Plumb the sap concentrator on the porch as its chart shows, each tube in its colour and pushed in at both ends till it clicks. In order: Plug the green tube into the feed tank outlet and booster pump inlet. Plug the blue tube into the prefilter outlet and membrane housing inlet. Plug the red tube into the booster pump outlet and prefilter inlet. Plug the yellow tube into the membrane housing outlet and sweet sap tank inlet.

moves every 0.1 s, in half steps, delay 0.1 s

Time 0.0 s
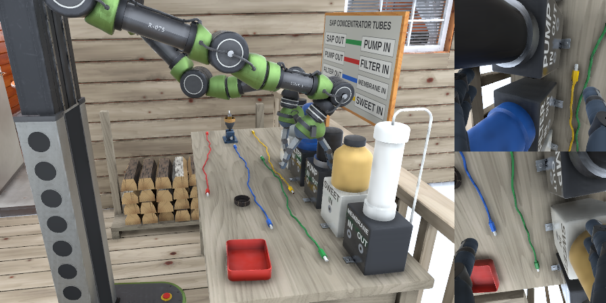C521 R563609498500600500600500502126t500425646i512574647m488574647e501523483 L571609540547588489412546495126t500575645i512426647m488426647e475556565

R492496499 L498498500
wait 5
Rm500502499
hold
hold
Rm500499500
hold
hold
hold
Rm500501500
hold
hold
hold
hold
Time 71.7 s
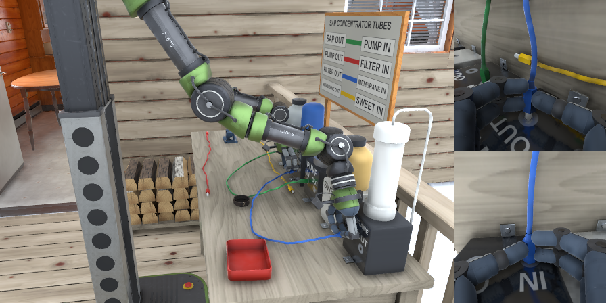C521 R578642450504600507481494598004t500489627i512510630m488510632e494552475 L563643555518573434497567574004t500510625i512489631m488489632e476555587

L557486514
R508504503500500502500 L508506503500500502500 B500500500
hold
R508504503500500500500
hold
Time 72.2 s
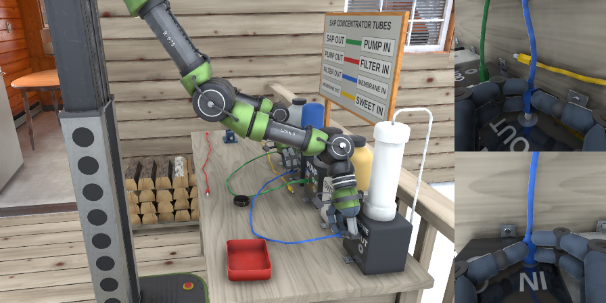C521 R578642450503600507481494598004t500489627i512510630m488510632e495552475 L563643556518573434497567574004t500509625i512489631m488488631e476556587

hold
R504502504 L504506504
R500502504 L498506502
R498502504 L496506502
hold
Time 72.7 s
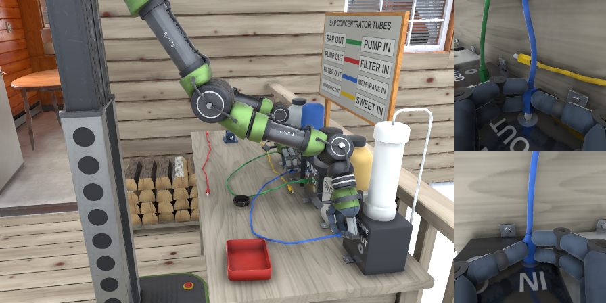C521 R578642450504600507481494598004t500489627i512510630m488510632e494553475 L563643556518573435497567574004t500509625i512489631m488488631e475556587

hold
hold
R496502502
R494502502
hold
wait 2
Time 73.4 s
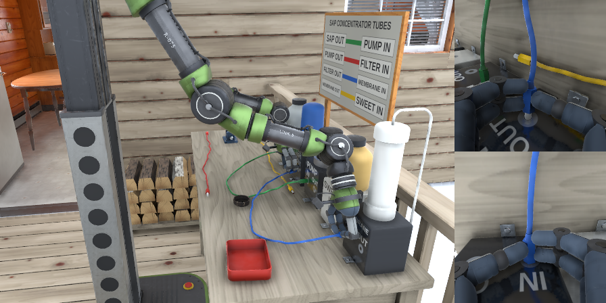C521 R578642450504600507481494598004t500489627i512510630m488510632e492553475 L563643556518573434497567574004t500509625i512489631m488488631e474556587

L490506503
L482506501
L472506500
L464506498
L462502498
L466498498
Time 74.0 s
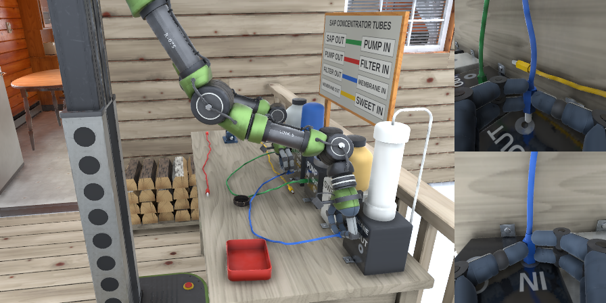C521 R578642450504600507481494598004t500489627i512510630m488510632e492554475 L559644555518574435496567574004t500510625i512490631m488488631e470558587

L470498498
L478498497
hold
hold
hold
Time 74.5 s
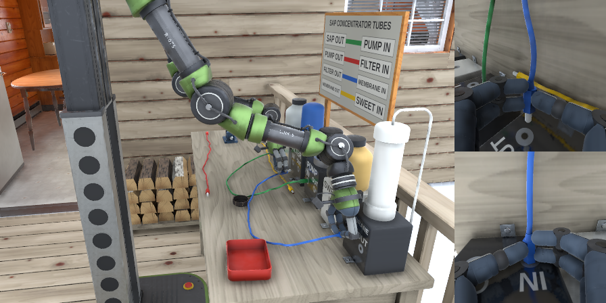C521 R578642450504600507481494598004t500489627i512510630m488510632e492553475 L554644555518573435496567574004t500510625i512490631m488488631e464560588

hold
hold
L496498502
hold
L496500504
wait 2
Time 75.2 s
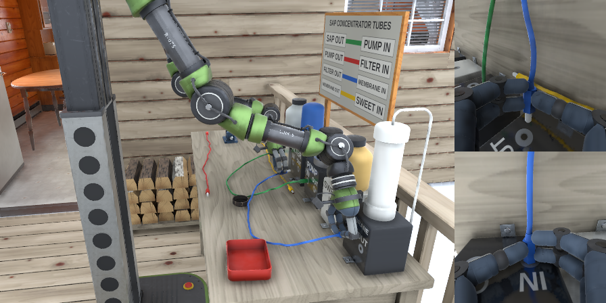C521 R578642450504600507481494598004t500489627i512510630m488510632e492553475 L554644555518573434496567574004t500510625i512490631m488488631e464560588

hold
Rt500516488i500485490m500483488 L498498500
Rt500506496i500494497m500494496
Rt500499500i500501500m500501500
Rt500498500i500502500m500502500
Rt500497500i500504500m500503500
Rt500495501i500505501m500504500
Rt500487502i500511500m500513499
Rt500485503m500511499
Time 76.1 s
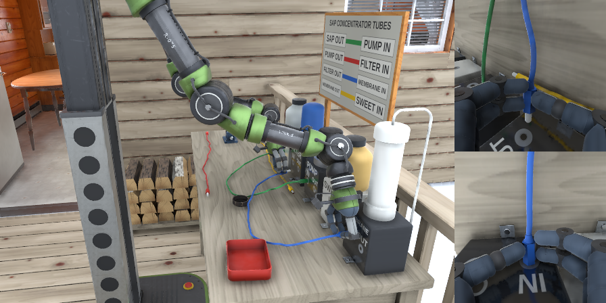C521 R577642450504600507481494598012t500485627i512514630m488514632e492554475 L554644555518573434496567574004t500510625i512490631m488488631e464560588

Ri500508500
Rt500498501m500502499
R496494500
R490474501500502500500t500503500 L498494500
R482454505500504500500 L500482496498498500500
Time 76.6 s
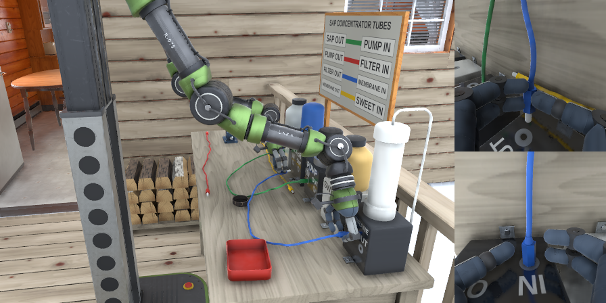C521 R577642450504600507481494598031t500475629i512523630m488523631e492554475 L554644555518573434496567574004t500510625i512490631m488488631e464560588

R467448524502514502500 L507446486496490506500
R453458547504524502500 L512410475493484510500
R438466566508534503500 L516384469493480514500t500482486i500519486m500521486
R429472577510540501500 L514380469491480515500
R423476581510542501500 L510390473491484513500t500481485i500520486m500522485
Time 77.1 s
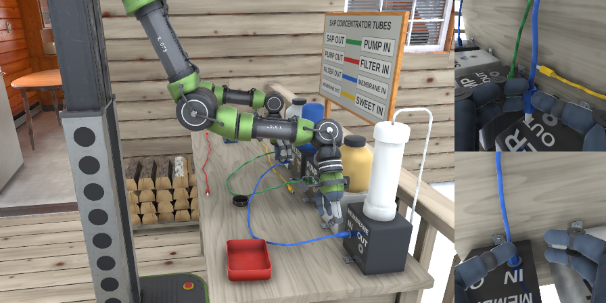C521 R568633458504599509496491600030t500476629i512523630m488523631e482558478 L556628551520572434485569571004t500510625i512490631m488488631e463561587

R417480585512544499500 L505406480491486511500
R415482586512544497500 L499426486493492508500
R411484588512544495500 L496446492494496506500
R409488586512544493500 L492470499494500504500
R409492588511544491500 L488490503496504502500t500483488i500518488m500520487
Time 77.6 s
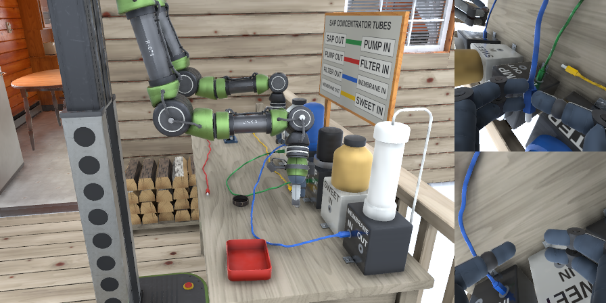C521 R550628476511598515529482594030t500476629i512523630m488523631e465563482 L557611547520570432475571565004t500510625i512490631m488489631e464560587

R407494588511542489500 L487516511498510500500t500486491i500515490m500518489
R407494588511542487500 L487538515500514500500
R405496588509542487500 L487564521500520500500
R405498588509542487500 L490584525502524498500
R409500586509540485500 L492604529504528498500
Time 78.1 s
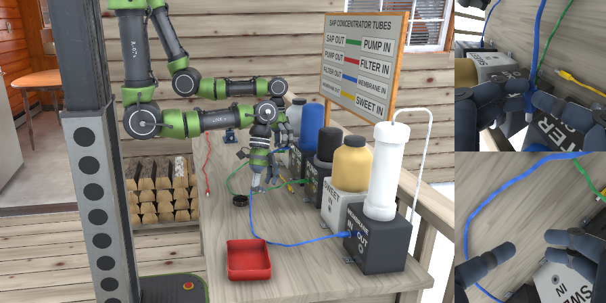C521 R531627496525595516555472579030t500476629i512523630m488523631e444565481 L554618549513569429480572567004t500510626i512490631m488489631e465560587

R415500580507538486500 L496614530504530498500t500484488i500516489m500519488
R430500565505530488500 L498606526504528498500t500482486i500518487m500521486
R447502547503522492500 L499584520504522498500t500480484i500520486m500522485
R470502528504512496500 L499550512
hold
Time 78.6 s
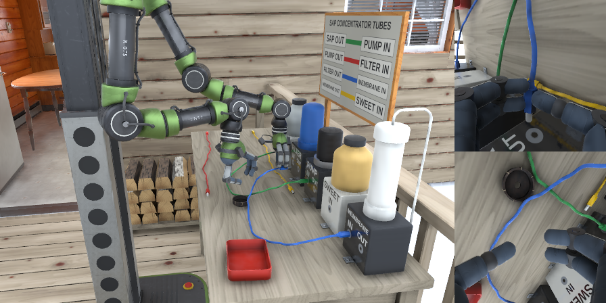C521 R515627510537592512569464563030t500476629i512523630m488523631e431564473 L554640555499571429495571571004t500510626i512490631m488489631e474556588

R496498504502502500500 Lt500481485i500519486
L496500500502500500500t500484488i500516488m500519488
Lt500486490i500514490m500517489
R498500500 L500500500
L516500499501490492500
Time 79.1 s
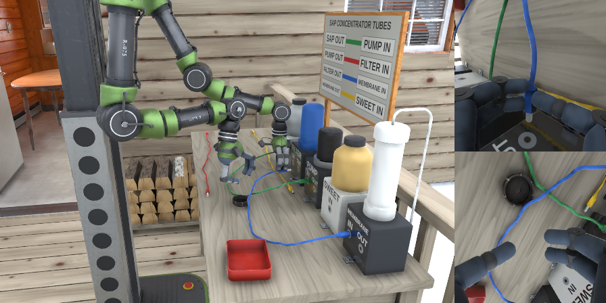C521 R514627511538592512570463561030t500476629i512523630m488523631e431563472 L554641555499571430496570571004t500510626i512490631m488489631e475556588

L530502498503484484500
L532502500501484484500
L524500500
L516498501500496496500
L512498501
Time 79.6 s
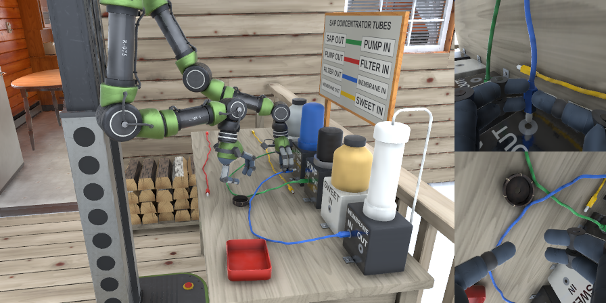C521 R514627511538592512570463561030t500476629i512523630m488523631e431563472 L559642555510572431496570572004t500510626i512490631m488489631e475556588

L512498503
L514498503
L518496505
L518494507
L514494507t500484488i500516488m500519488
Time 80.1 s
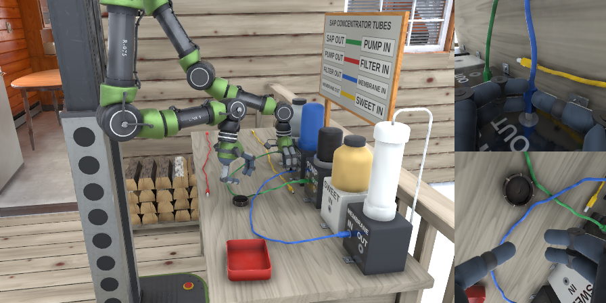C521 R514627511538592512570463561030t500476629i512523630m488523631e431563472 L562642556510572431496570572004t500510626i512490631m488489631e478554588

Lt500482486i500518487m500521486
Lt500480483i500520485m500522484
Lm500523484
hold
L504496502t500480484
L506496504500496496500
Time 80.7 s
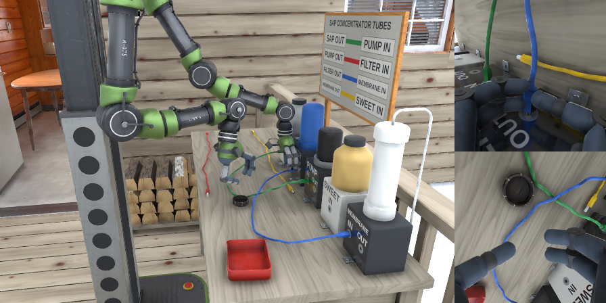C521 R514627511538592512570463561030t500476629i512523630m488523631e431563472 L564642556510572431496569572004t500510626i512490631m488489632e480553588

L512494505501488488500
L518490507501486486500
L529488508501488488500
L535488510
L541488511
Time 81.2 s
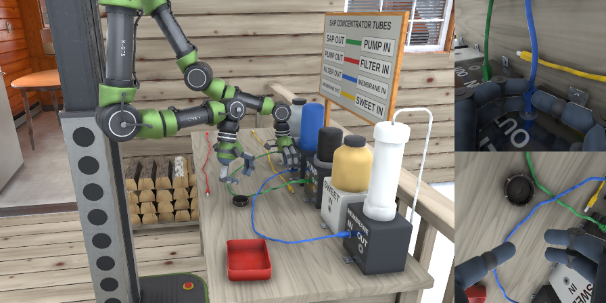C521 R514627510538592512570463561030t500476629i512523630m488523631e431563472 L564642556517572433495569572004t500510626i512490631m488489632e477555588

L545488511
L545486511
L537486510
L522490507
L512494503
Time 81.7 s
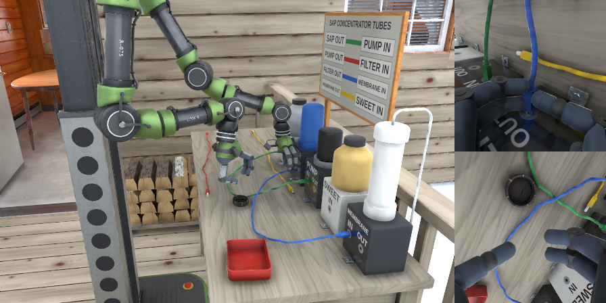C521 R513627510538592512570463561030t500476629i512523630m488523631e431563472 L564642556517572433495569572004t500510626i512490631m488489632e478554588

L506498502
L502500502
hold
hold
hold
L512494505
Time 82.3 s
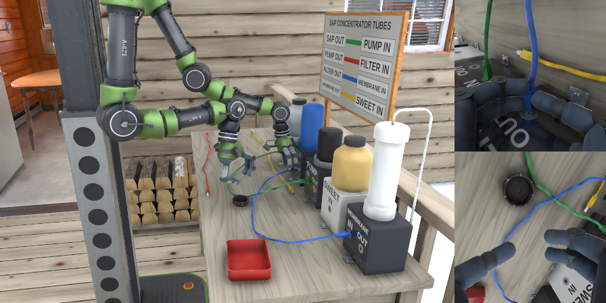C521 R514627511538592512570463561030t500476629i512523630m488523631e431563473 L564642556519571433496569572004t500510626i512490631m488489632e475556588

L521492509
L529488510
L537486512
L543484511
L549482511
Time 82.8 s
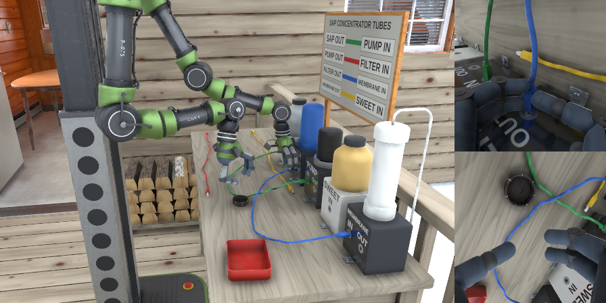C521 R513627510538592512570463561030t500476629i512523630m488523631e431563472 L564642556517572433495569572004t500510626i512490631m488489632e477555588

L549480511
hold
L539482510
L537484510
L522490507
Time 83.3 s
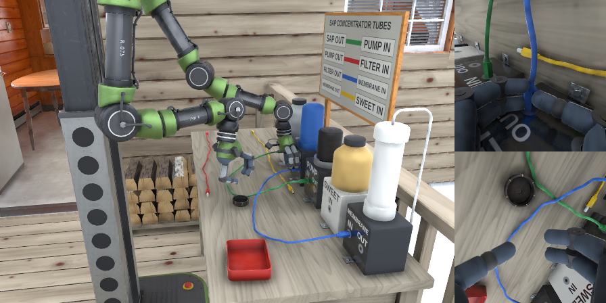C521 R514627510538592512570463561030t500476629i512523630m488523631e431563472 L565641557517572433495569572004t500510626i512490631m488489633e479554588

L508496503
L500500502
L496502500
L496502500
L496502500
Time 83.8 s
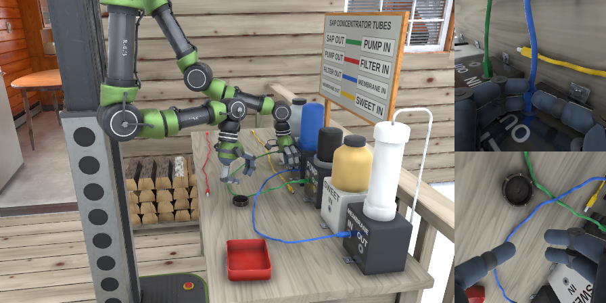C521 R515627511537592512570463561030t500476629i512523630m488523631e431563473 L565641557519571433496569572004t500510626i512490631m488489633e476556588

hold
hold
hold
Li500520486
Lt500486489i500513491m500515488
Lt500501499i500498497m500500495
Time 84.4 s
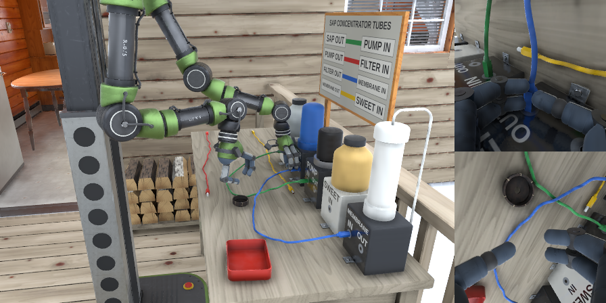C521 R514627511537592512570463561030t500476629i512523630m488523631e431563472 L565641557520571433496569572004t500510626i512490631m488489633e475556588

Lt500512503i500488500m500489498
Lt500515504i500486501m500488499
Lt500516505i500487502m500488500
Lt500507502i500494501m500495500
Lt500501500i500499500
L496496502
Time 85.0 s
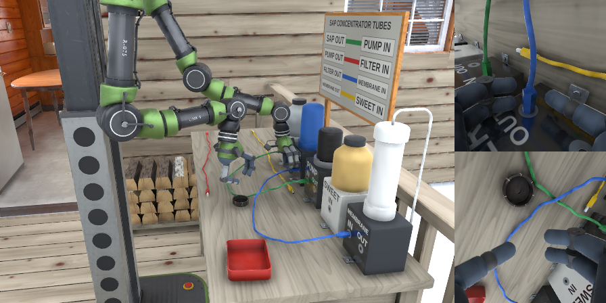C521 R514627511538592512570463561030t500476629i512523630m488523631e431563472 L565642557520571433495569572033t500526630i512477631m488476631e475556588

L485482519
R496500504 L470468540502498500500
R489504511500504498500 L448466563504490498500
R481508517500508498500 L425474579506482498500
R475510522500512500500 L409482590508476498500
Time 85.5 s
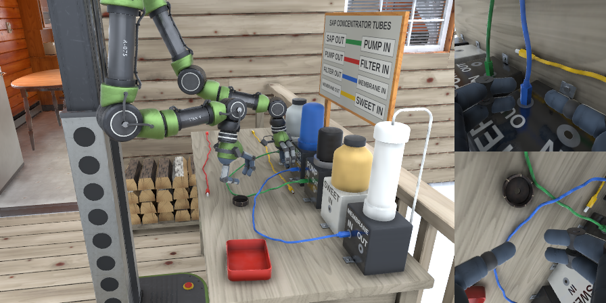C521 R514627511538592512570463561030t500476629i512523630m488523631e431563472 L561638562521572434494568573031t500525630i512477631m488477630e467559590

R475510522500512500500 L406486592510476499500
R475512522500512500500 L406490594510476499500
R475512524500512500500 L410494594510476499500
R475512524500512500500 L410496596510474499500
R475510524498512500500 L412496596510474499500
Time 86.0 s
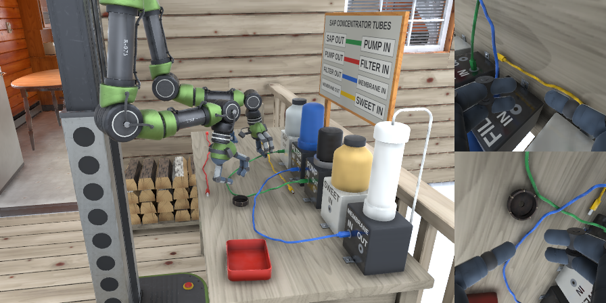C521 R509630516539592508575463554030t500476629i512523630m488523631e431563470 L541635583533576444482563575031t500525630i512477631m488477630e441565592

R475510522498512500500 L412496598510474499500
R475510524498512500500 L414496600510476499500
R475510524500512500500 L416498599510476501500
R475510524498512502500 L418500599510474501500
R475510522498512502500 L418502601510474501500
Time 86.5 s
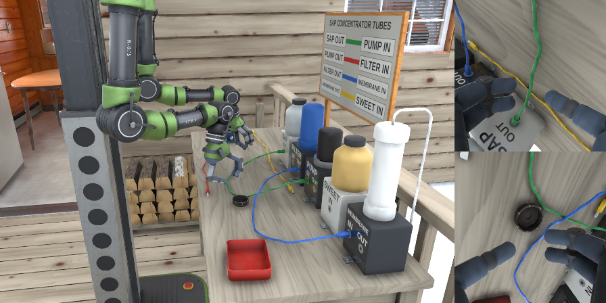C521 R504632521540592503580464548030t500476629i512523630m488523631e434563469 L522634605543579457467558574031t500525630i512477631m488477630e424565588

R475510524498512502500 L420502603510474503500
R475510524498512502500 L424504605510474503500
R475510524498512502500 L427504607510472503500
R475510524498514502500 L429506609510472503500
R475510524498514502500 L431506611510472505500
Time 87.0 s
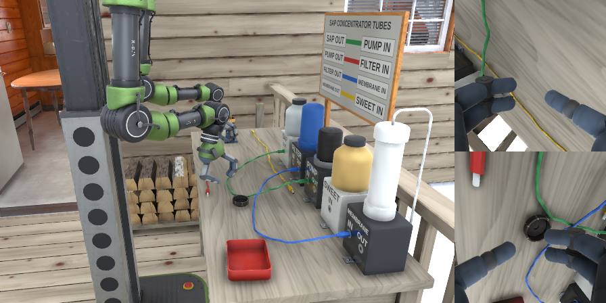C521 R499635526539592498585466541030t500476629i512523630m488523631e437564470 L505635628549583472452553570031t500525630i512477631m488477630e419563580

R475512524496514502500 L435508612510472507500
R475512524496512504500 L437508614510470507500
R476510526496512504500 L441508616510470507500
R476510526496512504500 L445510618511470509500
R475510524496514504500 L449510619511470511500
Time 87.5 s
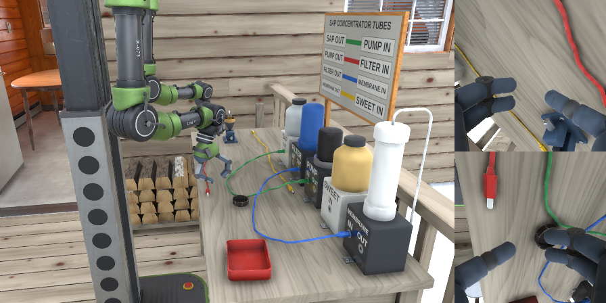C521 R493637531536593491589468533030t500476629i512523630m488523631e441565472 L490637652550586488435546561031t500525630i512477631m488477630e426564579

R475510524496514504500 L454510621509468511500
R476510526498514504500 L458510623509468511500
R475510524496514506500 L462510623509468513500
R475510524496514506500 L468512624509468515500
R477510523496514506500 L472512624507466516500
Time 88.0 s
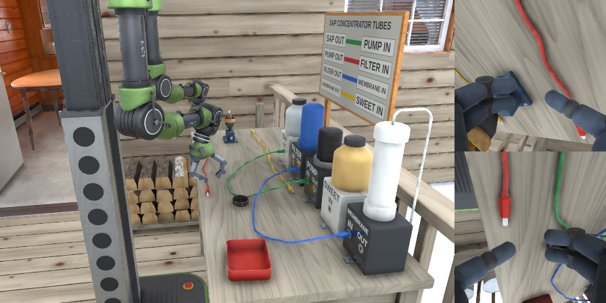C521 R488640537532594485593472524030t500476629i512523630m488523631e444565477 L480639679543590504419537546031t500525630i512477631m488477630e435565592

R475512524496512506500 L478512626505466516500
R478510525496512506500 L484510623505466516500
R479510519498512506500 L489508609505470516500
R485508515498510504500 L493506585503476514500
R490504507 L497502548
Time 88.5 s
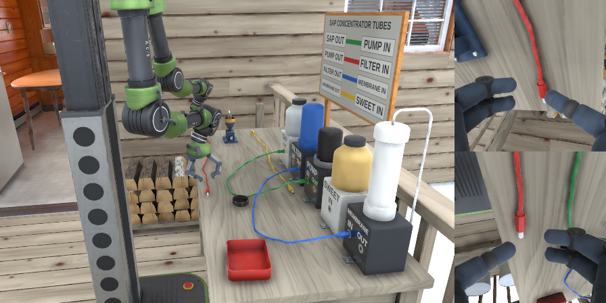C521 R483642542526594479596477515030t500476629i512523630m488523631e447565482 L475643707530594517407525526031t500525630i512477631m488477630e444562616

L497498520502492504500
hold
hold
L500498498500500500500
hold
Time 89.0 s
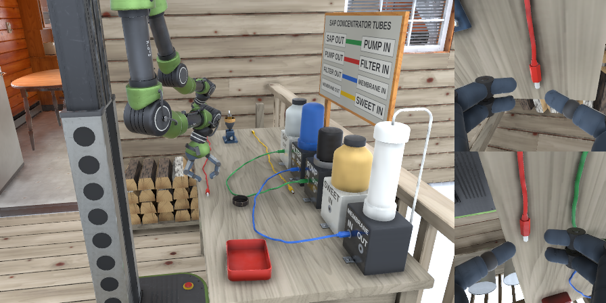C521 R482643543525594478597478513030t500476629i512523630m488523631e448565483 L475643713525595520404521519031t500525630i512477631m488477630e447559623

hold
R502516498500498504500 L502512496500494502500
R506532496501494508500 L504526494500488506500
R508548494501492508500 L505542492502484508500
R508552496501492508500 L506548494502484508500
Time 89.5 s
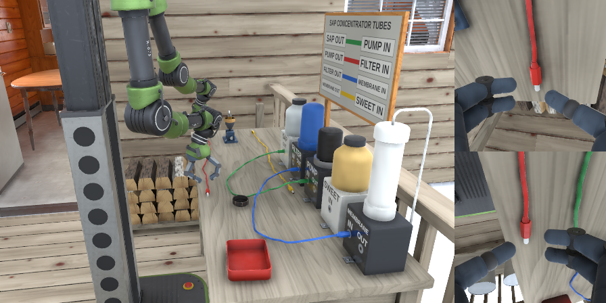C521 R482645543523595478597480514030t500476629i512523630m488523631e448565484 L475645713523595520403520517031t500525630i512477631m488477630e448558624

R504550496 L504548494
R500542498 L502540496
R498532498 L498530498
R498522498 L498520498
R500516500t500499502 L498516496
